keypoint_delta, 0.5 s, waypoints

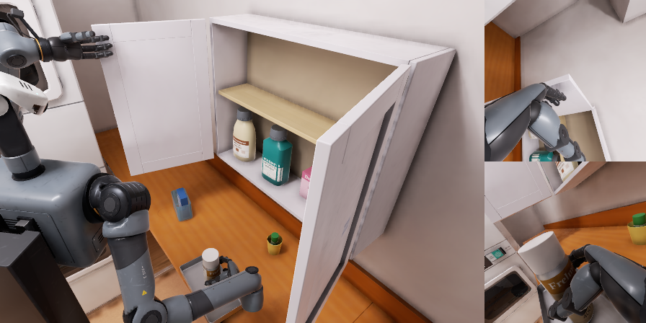R -109 965 679, -85 47 23, 26 -1 97, 80, tips 17 -2 124, 28 95 125, 6 95 125, -13 40 66. L -432 178 927, 98 -15 16, 9 -36 -93, 96, tips 17 13 122, 29 -106 123, 6 -107 125, -18 -107 121. Camera 1910, 0 56 83, 100 0 0

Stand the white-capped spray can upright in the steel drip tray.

R565457483498500497500499506t500499500i500500500m500500500r500500500 L500500500
